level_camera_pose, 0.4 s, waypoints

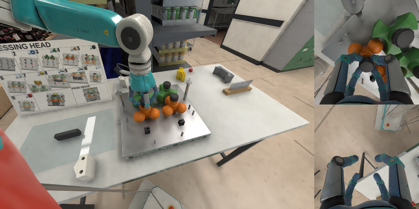R 447 202 15, -1 100 0, -36 0 93, 54, tips 0 -34 123, 34 0 123, 0 34 123, -34 0 123. L -46 273 279, 0 100 1, -33 -1 94, 28, tips 0 21 122, 21 0 122, 0 -21 122, -21 0 122. Base. Head 30 46. Camera 1216, 0 72 70, 100 0 0
R612550254499600500464500593054t500500500i500500500m500500500r500500500 L488568320500600501467499594028t500500500i500500500m500500500r500500500 B500500500 E500500

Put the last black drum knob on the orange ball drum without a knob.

R612550254499600500464500593053t500501500i499500500 L488568320501600501505499600014t500489495i483501492m500517492r517501492
